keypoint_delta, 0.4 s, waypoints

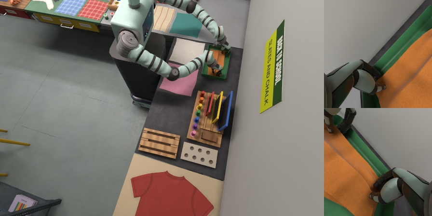R 351 1030 675, 0 100 0, 96 1 -26, 15, tips 13 26 104, 18 53 105, 3 53 105. L 439 1026 852, 0 100 0, -96 0 28, 8, tips 13 -29 105, 17 -50 105, 3 -50 106. Base. Camera 1049, -6 93 36, 100 6 0

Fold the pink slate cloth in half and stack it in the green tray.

R505501498487499504513499497t500494500i500506500m500506500 L502501499495499503503500500t500502500i500498500m500498500
